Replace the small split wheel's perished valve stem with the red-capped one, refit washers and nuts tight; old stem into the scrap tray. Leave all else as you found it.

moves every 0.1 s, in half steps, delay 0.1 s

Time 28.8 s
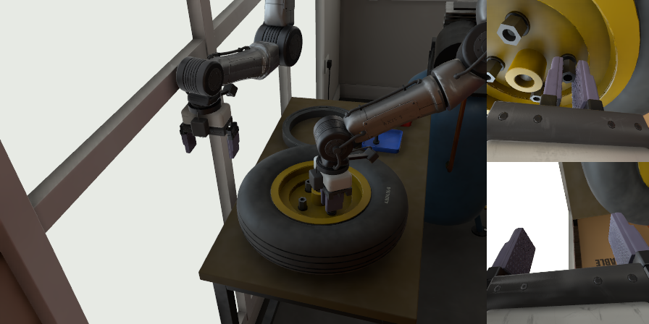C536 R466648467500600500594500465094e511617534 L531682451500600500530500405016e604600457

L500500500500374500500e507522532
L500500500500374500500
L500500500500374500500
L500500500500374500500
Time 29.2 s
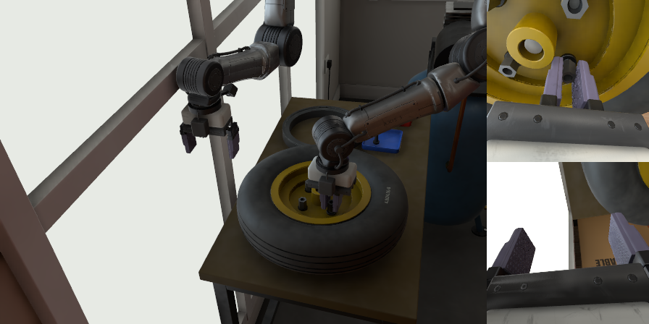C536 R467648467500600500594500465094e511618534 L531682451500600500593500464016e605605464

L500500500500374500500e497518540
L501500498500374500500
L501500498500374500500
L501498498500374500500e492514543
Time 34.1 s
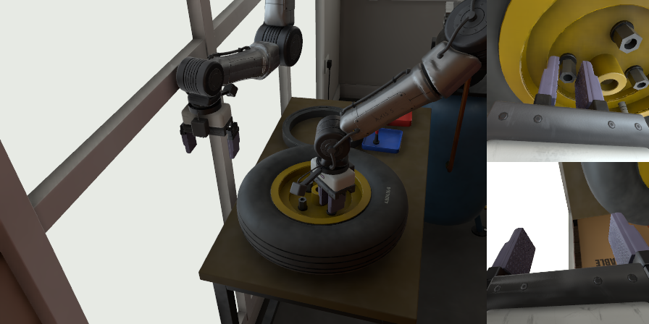C536 R467648467500600500594500465094e511617534 L531682451500600500467500594024e593583443

hold
L500500500500500500500
hold
L500500500500492500500
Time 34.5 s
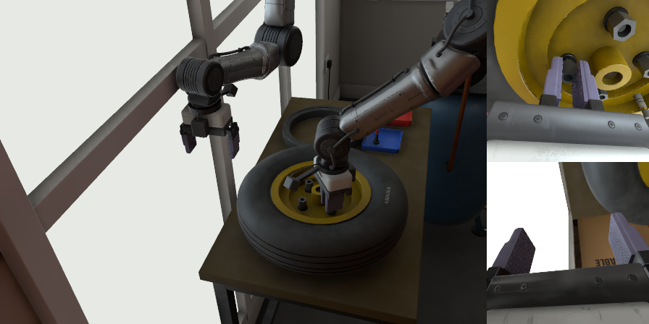C536 R467648467500600500594500465094e511617534 L531682451500600500480500598016e593583443

L500500500500450500500e503504500
L500500500500404500500
L500500500500380500500
L500500500500374500500
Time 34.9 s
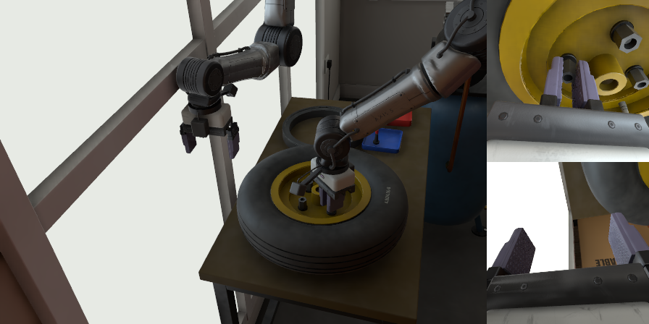C536 R467648467500600500594500465094e511618534 L531682451500600500449500586016e593584443

L500500500500374500500e517520511
L500500500502374501500
L500500500502374501500
L500500500500372500500
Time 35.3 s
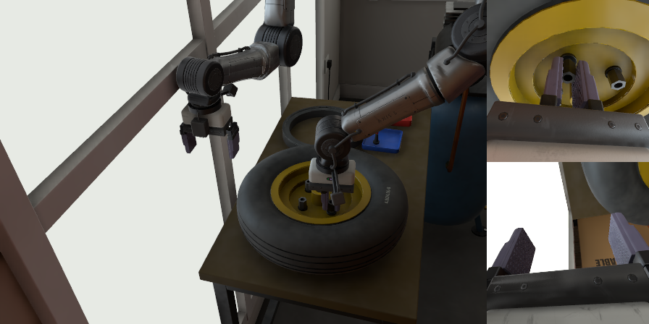C536 R466648467500600500594500465094e511618534 L531682451500600500401500514016e597589446

L500500500500374500500e514522517
L500500500502374501500
L500500500502374501500
L500500500500372500500
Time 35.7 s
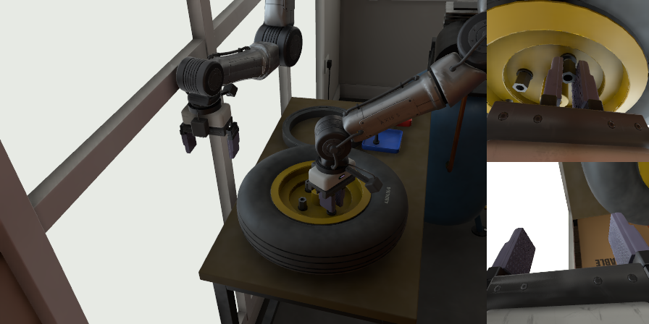C536 R466648467500600500594500465094e511618534 L531682451500600500427500431016e601593449

L500500500500372500500e513522524
L500500500502374501500
L500500500500374500500
L500500500500374500500
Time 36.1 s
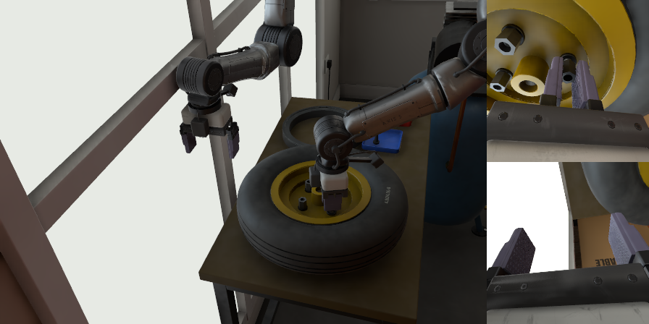C536 R466648467500600500594500465094e511617534 L531682451500600500509500400016e603599455

L502500501500374500500e510522532
L502500501500374500500
L502500501500374500500
L502500501500374500500
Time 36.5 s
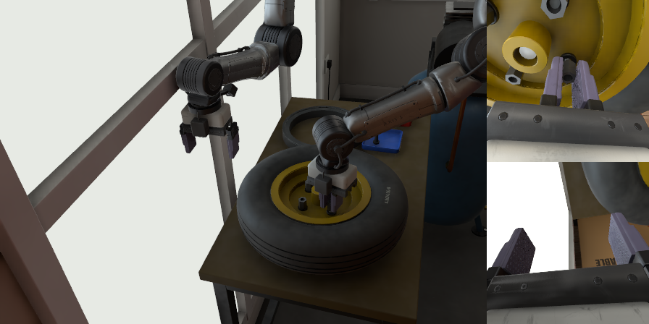C536 R466648467500600500594500465094e511617534 L531682451500600500583500445016e605604462

L500500500500374500500e502520538
L500500500500374500500
L500500500500374500500
L502500501500374500500e494516544
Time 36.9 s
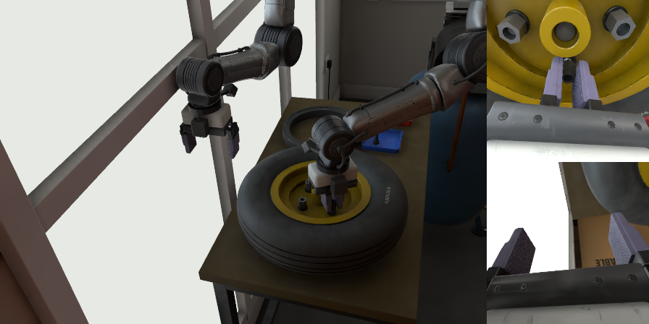C536 R467648467500600500594500465094e511617534 L531682451500600500595500531016e605608470

L500498500500374500500
L500496500498374499500
L500496500498374499500e487512546
L500494500498382499500
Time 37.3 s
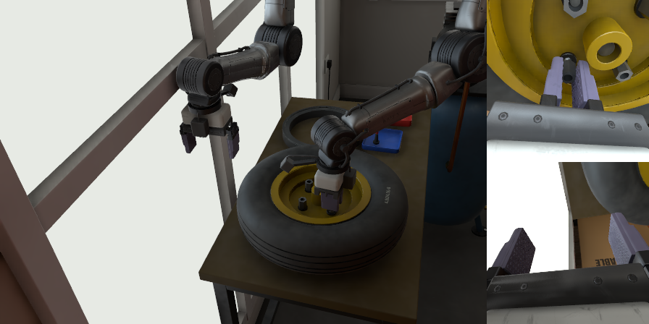C536 R466648467500600500594500465094e511617534 L531682451500600501535500594016e603611480

L501496498500424500500
L502498501500470500500
hold
L500500500
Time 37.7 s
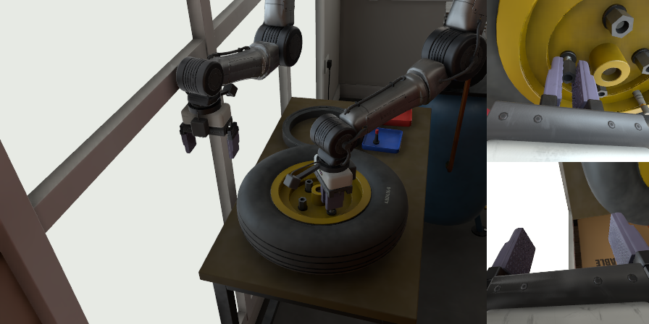C536 R466648467500600500594500465094e511617534 L531681451500600500480500598016e602612486

hold
L500498500
L500488500
L500476500
L502464501e507504511
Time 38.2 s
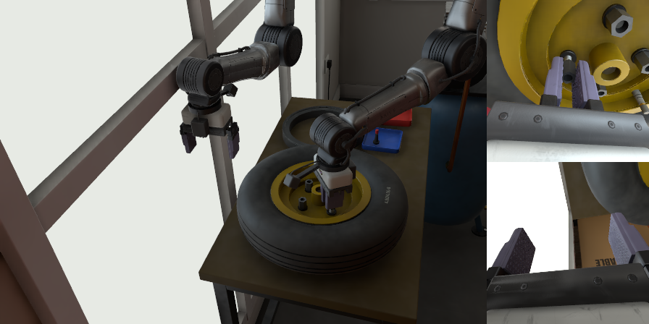C536 R467648467500600500594500465094e511617534 L531680451500600500480500598016e602612486

L503458503500506500500e506506521
L512464510500522500500e515510526
L526474519500540500500
L545488530500564500500
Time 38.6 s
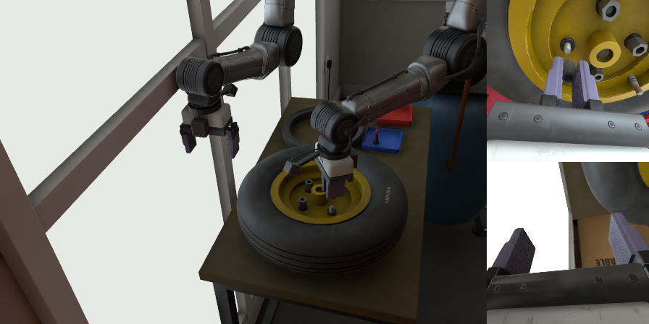C536 R466648467500600500594500465094e511617534 L532672452500600500486500599016e604614489

L558496539500586500500
L569500548500600500500e596510480
L574500552501608498500e601502468
L576500552501612498500e601494462
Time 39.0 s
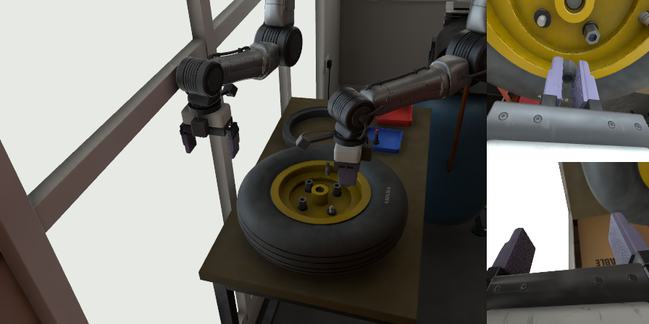C536 R466648467500600500594500465094e511617534 L543670460499600499541501591016e619617489

L574500552501612498500e593488461
L574500552500612500500e587482456
L574502552500612500500e581476454
L575502551503610500500e574472453
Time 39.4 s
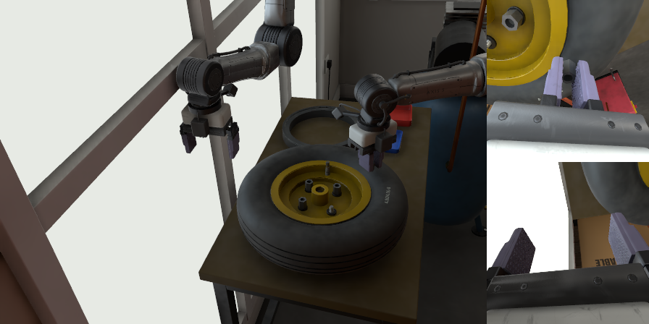C536 R466648467500600500594500465094e511617534 L558670471500600499594500534016e639615481

L572504551501610498500e566468454
L572514551500612500500e556468456
L572530551500610500500e547470461
L566554546501600498500e532478472
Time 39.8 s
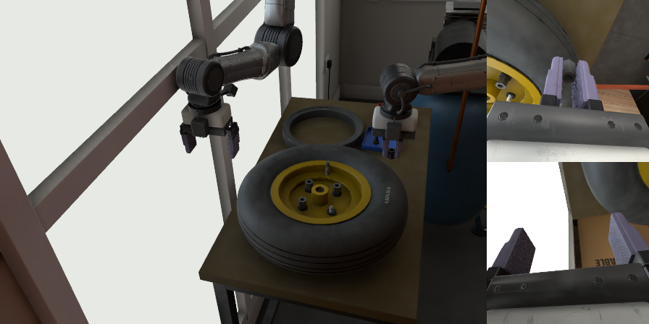C536 R467648467500600500594500465094e511617534 L573672481500600499590500457016e653608472

L554572538501584498500e513488485
L538588527500560500500e496500499
L524594518502536501500e484510510
L511592509502518501500e474516518
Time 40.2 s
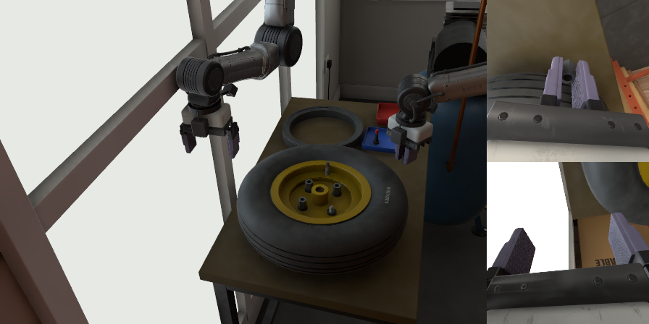C536 R467648467500600500594500465094e511617534 L585686489500600500550500413016e656606468

L503580503e470518519
L500562500e474516518
L500542500e480512514
L500524500e488506508
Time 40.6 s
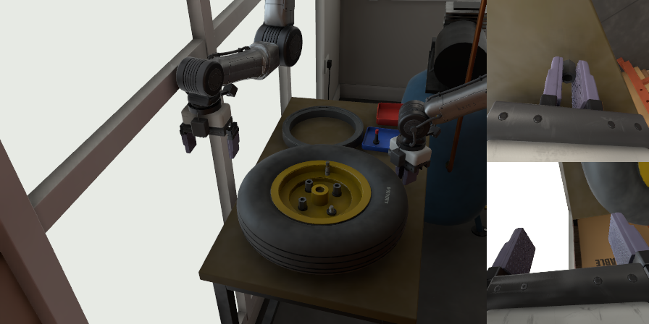C536 R466648467500600500594500465094e511617534 L587702491500600501542501409016e651609472

L498510499
L498504499
hold
L500502500
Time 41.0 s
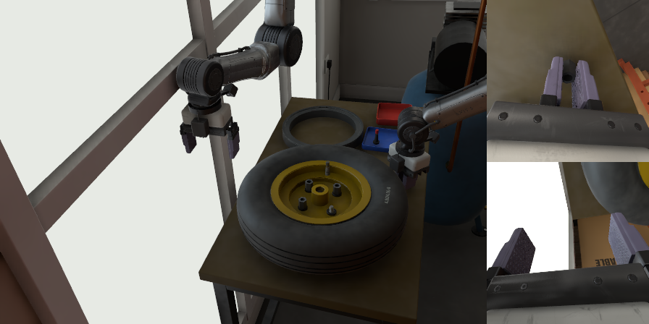C536 R467648467500600500594500465094e511617534 L586706491500600500542500409016e649610473

hold
L500500500
hold
hold
hold
L500500500500500500510
L500500500500500500507
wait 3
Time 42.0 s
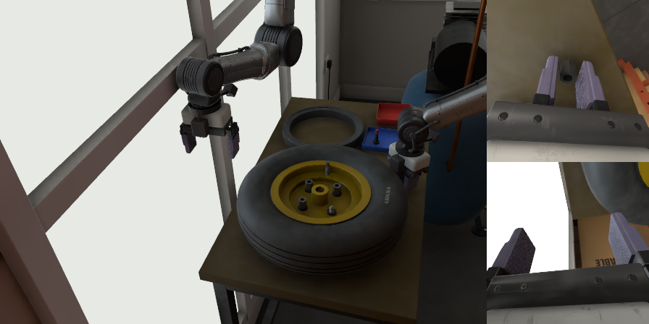C536 R467648467500600500594500465094e511617534 L586706491500600500542500409023e649610473

L500490500
L500478500
L501456498
L500434497
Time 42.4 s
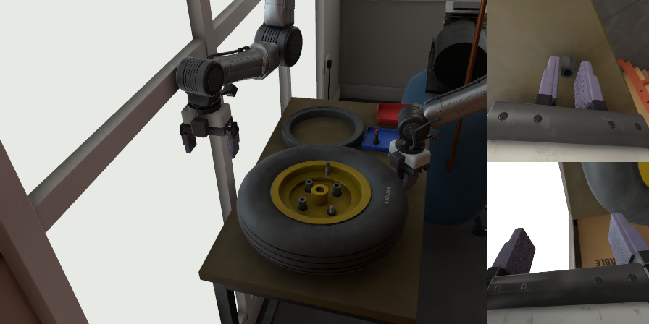C536 R466648467500600500594500465094e511617534 L587703491500600500543500409023e650609472

L490414497500494500500
L474402494500488500494e512486476
L445402490500478500500e486494480
L419408484500470500500
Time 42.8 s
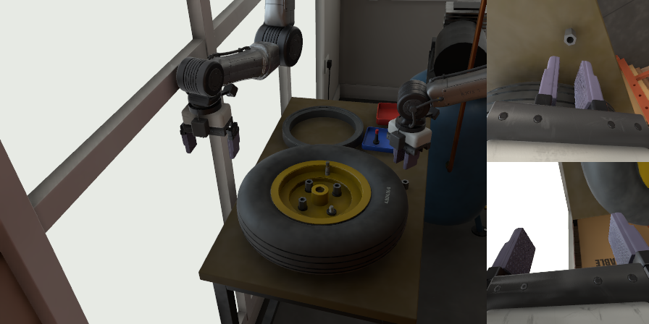C536 R467649467500600500594500465094e511617534 L583685490500600500548500412023e655606468

L393428480500458500500
L380448477498452499500
L373470476500448500500
L372488475500448500500e387520522
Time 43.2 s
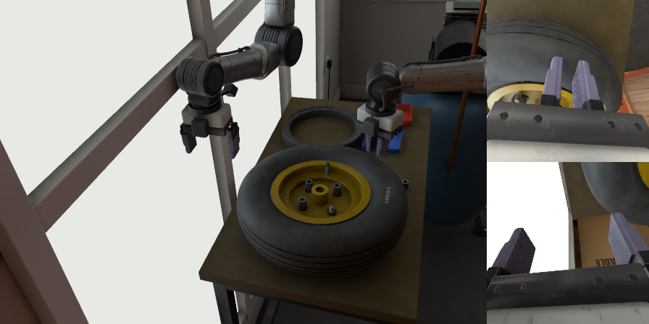C536 R467648467500600500594500465094e511617534 L561671485500600500572500430017e643609469

L382498475500452500500e390512522
L393498477500458500500e400504522
L421498485500468500500e423500519
L447500489500478500500
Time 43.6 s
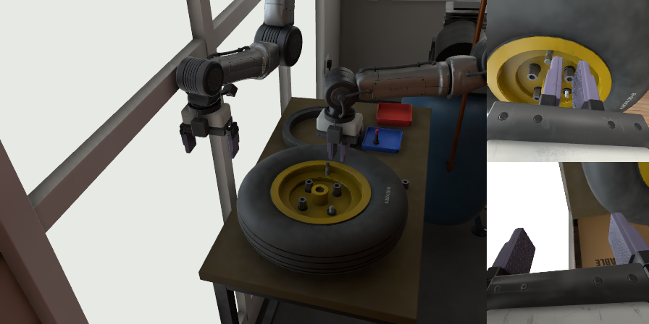C536 R466648467500600500594500465094e511617534 L538670481500600500590500457017e621612473

L474500494499488502500
L490500497
hold
hold
L501510498
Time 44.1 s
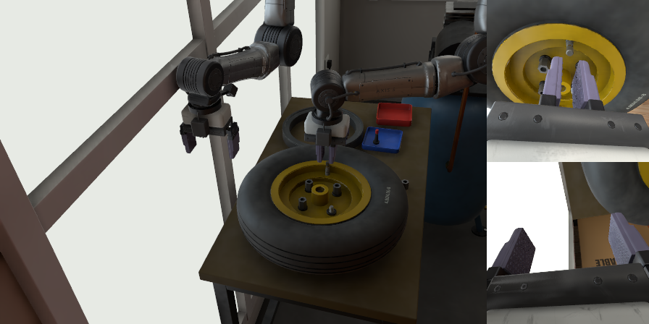C536 R467648467500600500594500465094e511617534 L533670480500600500593500464017e613612475

L501522498
L500532500
L500536500
L500532500
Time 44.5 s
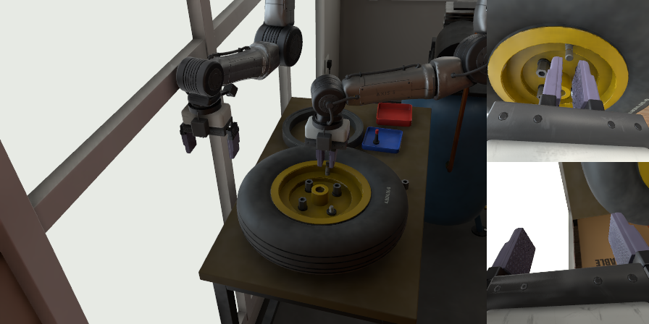C536 R467648467500600500594500465094e511617534 L533674479500600500593500464017e613612476

L500522500
hold
hold
hold
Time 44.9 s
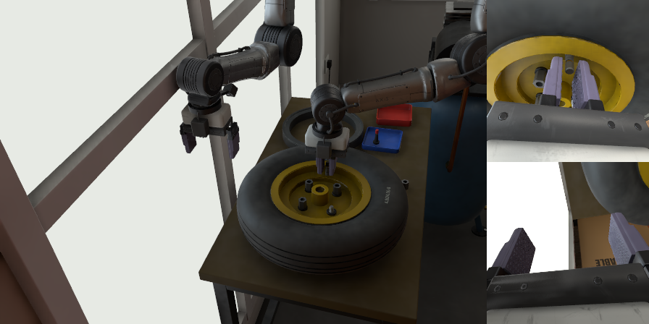C536 R467648467500600500594500465094e511617534 L533679479500600500593500464017e612612477

L500500500501500498483
hold
L500500500500500500500
hold
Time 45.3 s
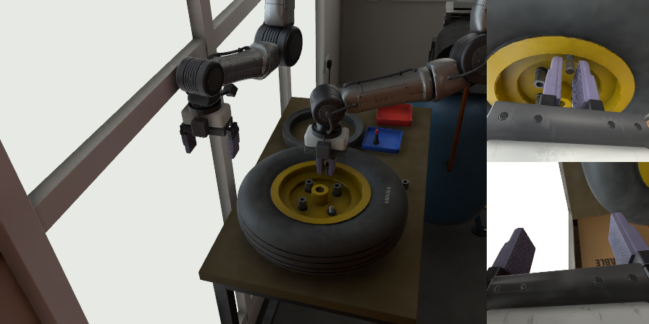C536 R466648467500600500594500465094e511617534 L532679479500600500593500464017e612612477

hold
hold
hold
L500500500
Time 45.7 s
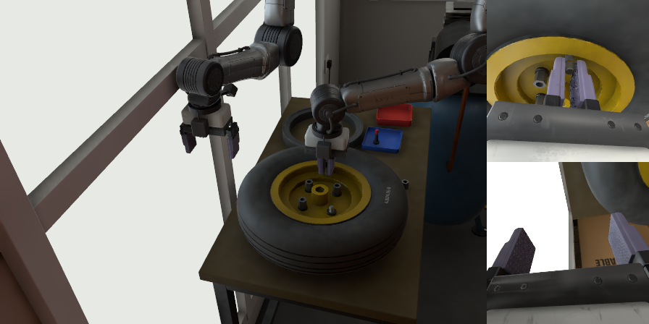C536 R466648467500600500594500465094e511617534 L532679479500600500593500464009e612612477

hold
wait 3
L500504500
L500508500
L500514500
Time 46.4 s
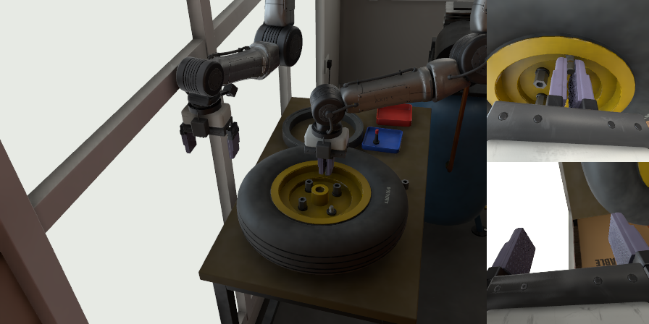C536 R467648467500600500594500465094e511617534 L532679479500600500593500464007e612612477

L500520500
L500522500
L500516500
L500514500
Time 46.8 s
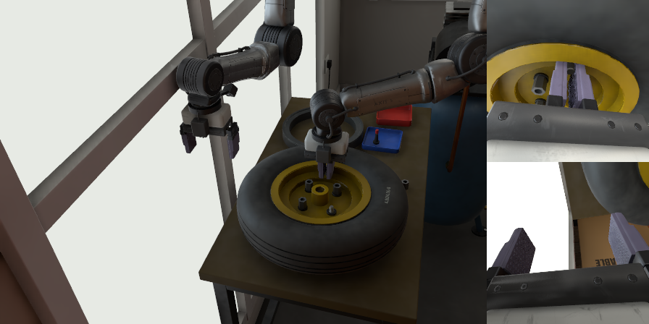C536 R467648467500600500594500465094e511617534 L533682479500600500593500464007e611612478

L500510500
L500506500
hold
hold
L500500500
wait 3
L500500500500500500510
L500500500500500500509
hold
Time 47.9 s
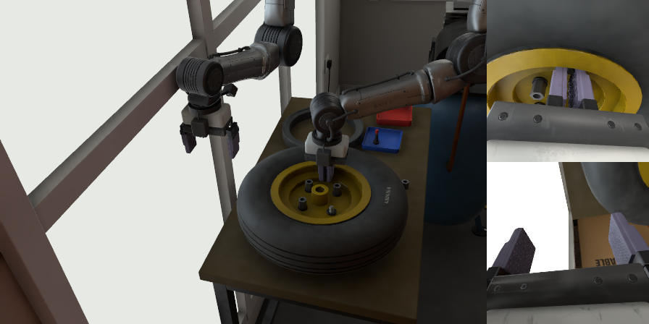C536 R467648467500600500594500465094e511617534 L533684479500600500593500464007e610613479

hold
hold
hold
L500496500
L500486500
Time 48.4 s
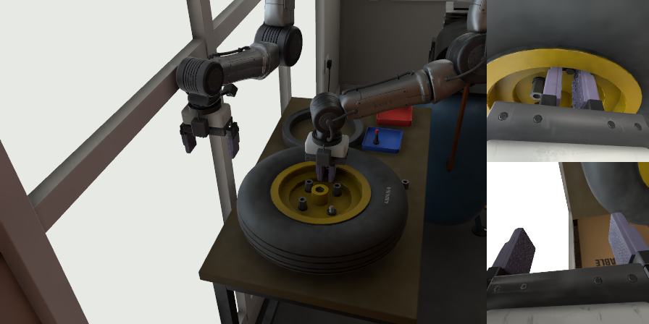C536 R467648467500600500594500465094e511617534 L533684479500600500593500464016e610613479

L500472500500502500500
L498462499500510500500
L497462497500526500507
L495470496500550500500
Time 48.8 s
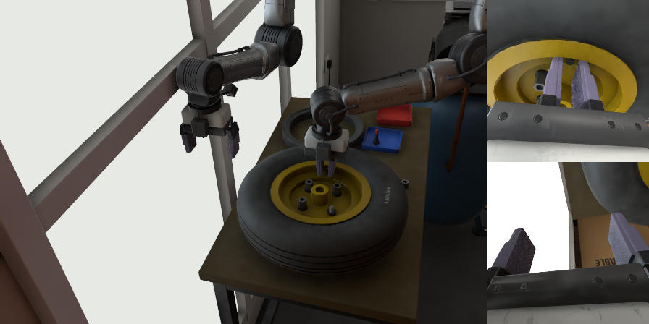C536 R467648467500600500594500465094e511617534 L532679479500600500592500462016e612612477

L491482495500574500500
L490492494500594500500e479472448
L487498494500608500500e473468443
L487500491500614500500e470466446
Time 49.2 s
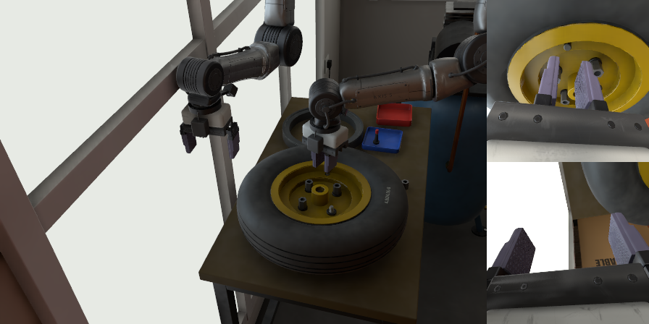C536 R467648467500600500594500465094e511617534 L531675479500600500564500423023e610609469

L488500492500614500500e469466453
L487498494500614500500
L487500494500614500500
L488500492500616500500
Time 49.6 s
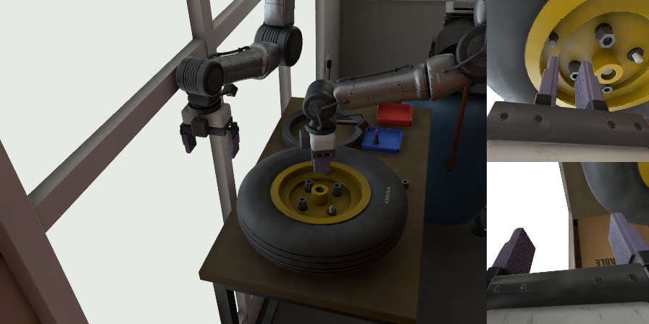C536 R467648467500600500594500465094e511617534 L528674477500600500488500401023e604602459

L488500492500616500500
L487498494500616500500
L487500494500614500500e462460473
L487500494500614500500
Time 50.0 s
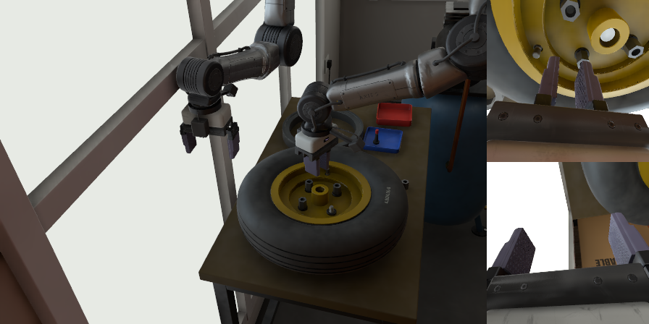C536 R467648467500600500594500465094e511617534 L526675475500600500419500441023e597595453

L488500492500614500500
L488498492500616500500
L490498494500612500500
L490500494500602500500
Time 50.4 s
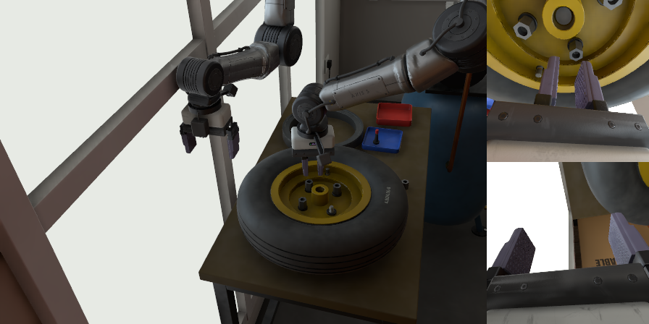C536 R466648467500600500594500465094e511617534 L524675474500600500400500508023e589587449

L491500495500586500500
L493500496500562500500
L496500499500538500500
L498500499500516500500
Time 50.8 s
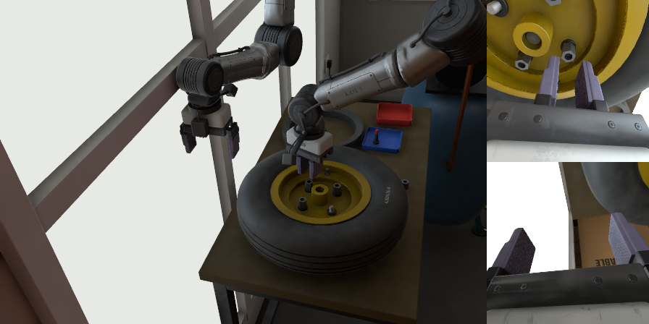C536 R467648467500600500594500465094e511617534 L521675473500600500431500572023e585583448

hold
hold
L500506500500500500500
L500516500500502500500
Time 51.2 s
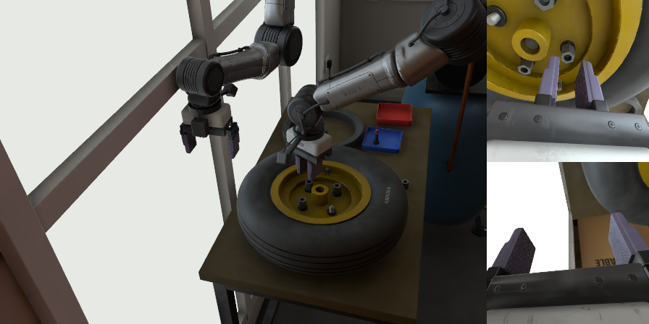C536 R467648467500600500594500465094e511617534 L521675473500600500436500577023e584582448

L502526501
L502532501500502500500
L500532500e502524523
L498528499e505524522
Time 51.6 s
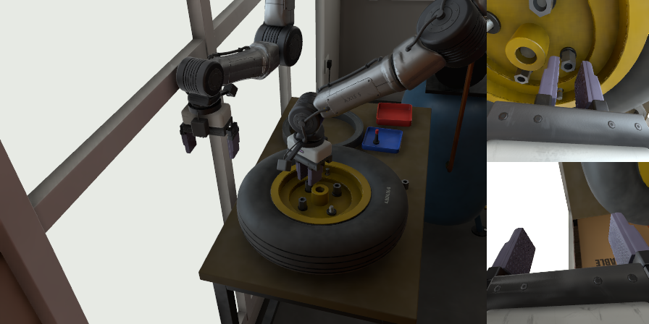C536 R467648467500600500594500465094e511617534 L521680473500600500437500578023e584585451

L500520500e504518517
L500510500500500500477
L498504499
hold
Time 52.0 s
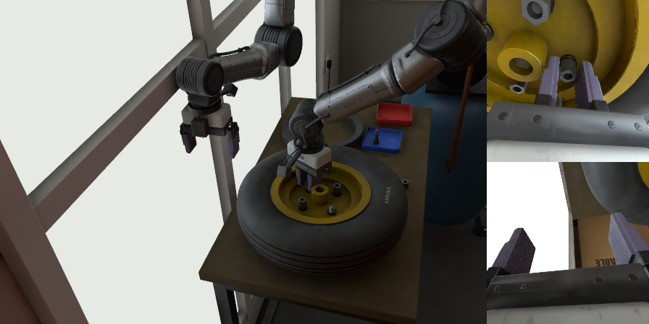C536 R467648467500600500594500465094e511617534 L521684473500600500437500578023e584589454

L500500500
hold
hold
L500500500500492500500
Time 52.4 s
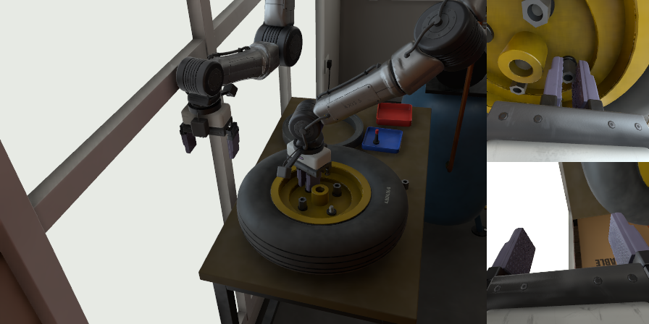C536 R466648467500600500594500465094e511617534 L521684473500600500437500578016e584589455

L500500500500452500500
L500500500500410500500
L500500500500386500500
L502500501500380500500
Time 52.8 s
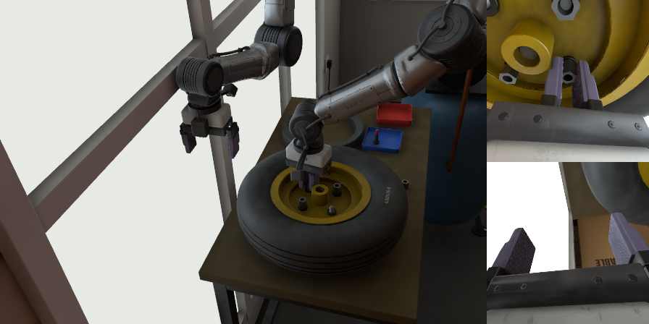C536 R466648467500600500594500465094e511617534 L521684473500600500411500545016e586591455

L502500501500380500500e518522516
L502500501500382500500
L502500501500382500500
L502500501500380500500
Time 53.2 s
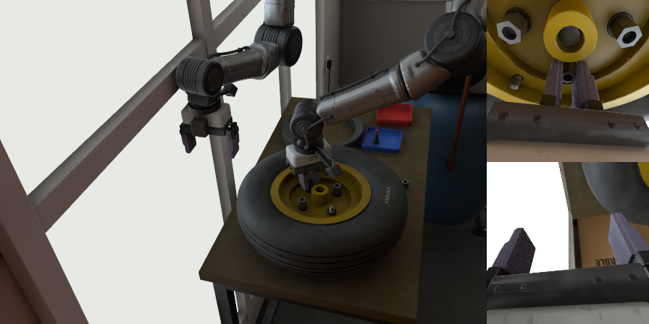C536 R466648467500600500594500465094e511617534 L521684473500600500407500463016e590595459

L502500501500380500500
L502500501501380498500e515520523
L503500500501380498500
L503500500500380500500
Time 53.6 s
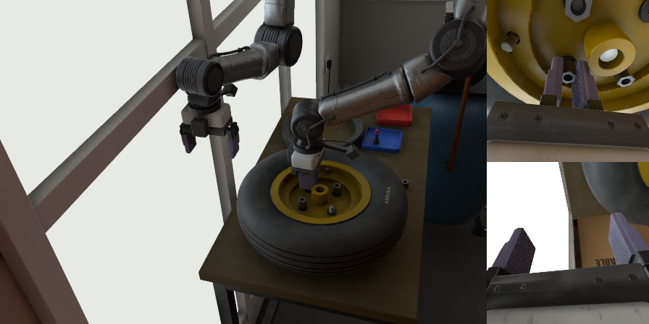C536 R466648467500600500594500465094e511617534 L521684473500600500467500406016e594600464

L503500500500380500500
L502500501501380498500
L502500501502380501500e510518535
L502500501502380501500
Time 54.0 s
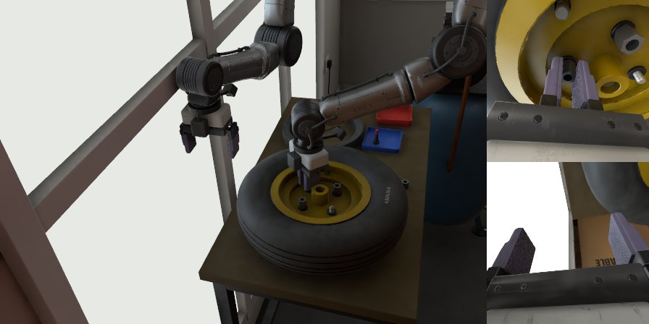C536 R466648467500600500594500465094e511617534 L521683473500600500549500413016e596605471

L502500501500382500500
L502500501502382501500
L502500501502380501500e506516539
L502500501500380500500
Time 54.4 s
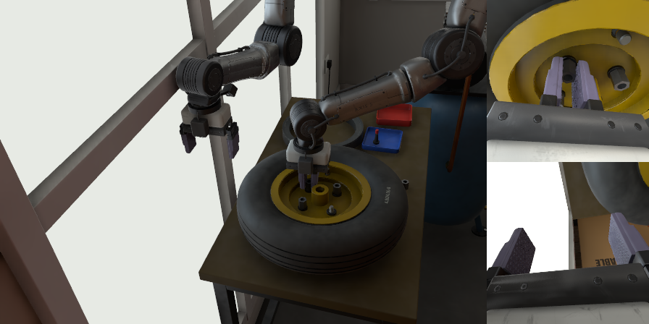C536 R466648467500600500594500465094e511617534 L521683473500600500598500479016e597609479

L502500501500380500500e502510525
L502500501500380500500e503504508
L502500501500380500500e503500497
L502500501500380500500e502500501
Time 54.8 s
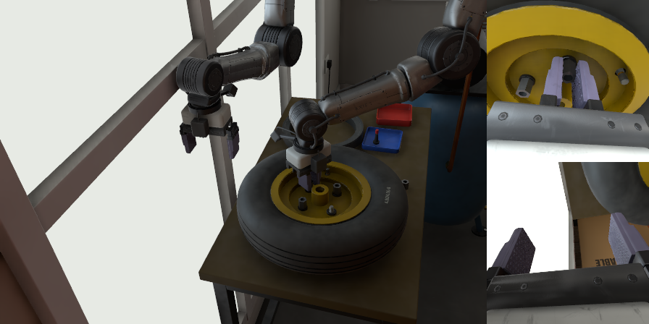C536 R466648467500600500594500465094e511617534 L521683473500600500580500560016e597611484

L502500501500382500500e503500503
L502500501500388500500e503500503
L502500501500428500500
L502500501500470500500
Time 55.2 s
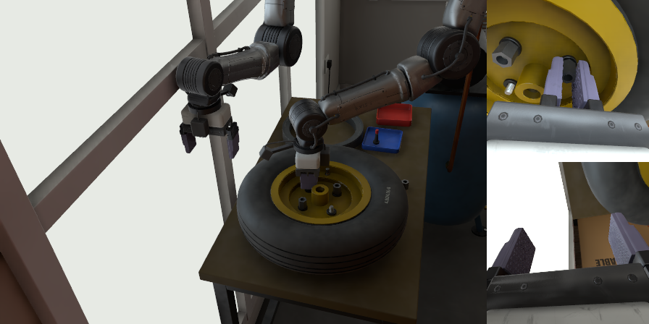C536 R466648467500600500594500465094e511617534 L521683473500600500520500598016e597611484

hold
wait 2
L502500501500502500510
L502500501500502500508
hold
